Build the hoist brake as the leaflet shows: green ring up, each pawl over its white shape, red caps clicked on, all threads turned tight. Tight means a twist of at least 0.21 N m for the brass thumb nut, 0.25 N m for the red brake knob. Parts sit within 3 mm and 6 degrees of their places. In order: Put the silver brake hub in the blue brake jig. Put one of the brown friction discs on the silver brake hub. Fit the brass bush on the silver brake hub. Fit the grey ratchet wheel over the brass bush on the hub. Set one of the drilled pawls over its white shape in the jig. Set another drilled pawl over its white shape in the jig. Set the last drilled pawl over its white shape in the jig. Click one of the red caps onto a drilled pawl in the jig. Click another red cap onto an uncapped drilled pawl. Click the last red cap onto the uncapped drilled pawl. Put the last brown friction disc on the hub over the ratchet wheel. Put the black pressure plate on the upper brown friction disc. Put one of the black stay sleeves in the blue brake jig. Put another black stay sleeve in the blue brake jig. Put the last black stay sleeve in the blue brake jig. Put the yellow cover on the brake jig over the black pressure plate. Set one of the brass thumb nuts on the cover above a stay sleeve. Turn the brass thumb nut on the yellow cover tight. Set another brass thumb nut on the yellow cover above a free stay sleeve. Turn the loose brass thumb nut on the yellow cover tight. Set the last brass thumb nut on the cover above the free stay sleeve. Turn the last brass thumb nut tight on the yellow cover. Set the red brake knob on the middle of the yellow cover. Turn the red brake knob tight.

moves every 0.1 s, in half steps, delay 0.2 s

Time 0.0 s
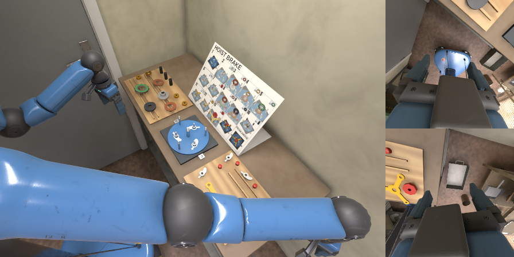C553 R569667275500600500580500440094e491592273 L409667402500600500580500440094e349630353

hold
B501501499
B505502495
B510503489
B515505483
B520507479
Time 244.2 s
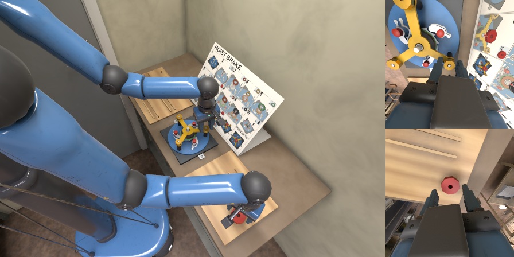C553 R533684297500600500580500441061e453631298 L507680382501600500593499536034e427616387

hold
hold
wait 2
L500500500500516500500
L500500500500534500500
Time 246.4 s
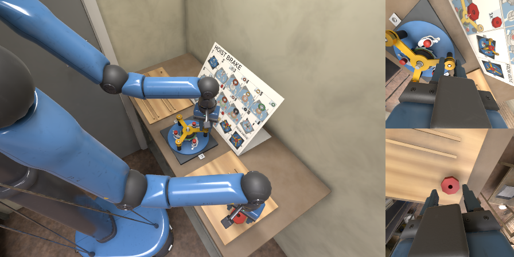C553 R533684297500600500580500441061e453631298 L507680382500600500597500474026e428616388

L498498498500524500500
hold
hold
R500512498 L498498500500504500510
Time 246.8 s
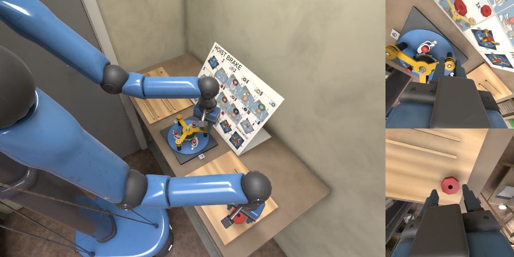C553 R533684297500600500580500441061e453631298 L507680382500600500589500455025e427616388

R500526498 L498498500500504500509
R500532498
R500532500
R498524500
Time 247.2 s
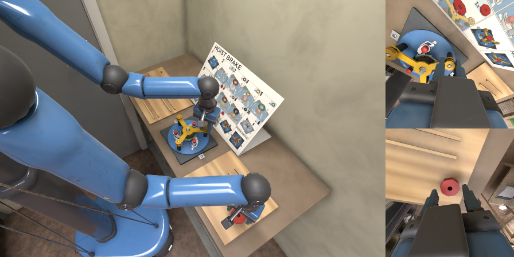C553 R533687297500600500580500441061e453631298 L507680382500600500589500454025e427616388

R498516500 L500500500
R500510500
hold
L500500500
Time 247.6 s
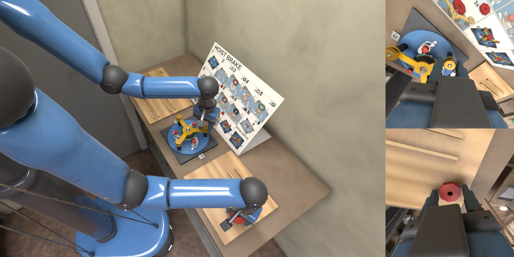C553 R533693297500600500580500441061e453631298 L507680382500600500588500453034e427616388

hold
R498498500500500500478
hold
hold
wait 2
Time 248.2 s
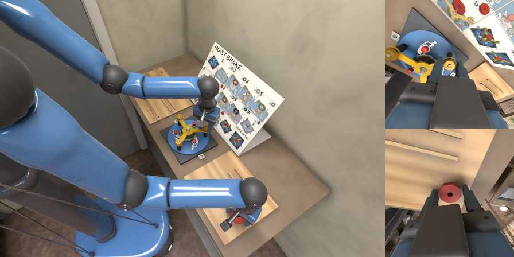C553 R533693297500600500580500441061e453631298 L507680382500600500588500453034e427616388

hold
hold
hold
R500480500 L498480500
R500456500 L494462504
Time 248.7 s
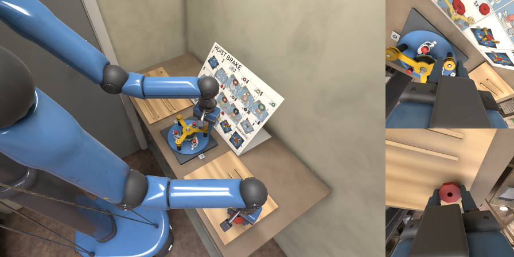C553 R533693297500600500580500441050e453631298 L507680382500600500588500453034e427616388

R498426506500498500500 L479468521500504500500
R491406515 L460484542500510500500
R480422535500496500500 L440494568500514500500
R469452558500494500500 L423498585500518500500
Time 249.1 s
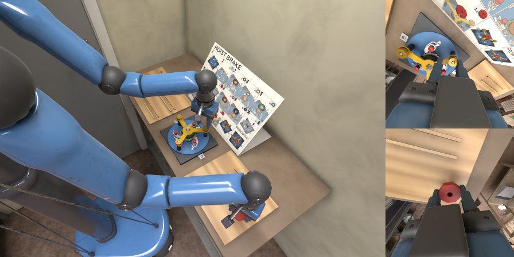C553 R533681298500600500581500441050e453631298 L504674385500600500587500451034e425618388

R457478581500494500500 L415500593500522500500
R449494595500494502500 L415500593500524500500
R446500603500494502500 L415500593500526502500
R446500605502494500500 L415500593502526502500
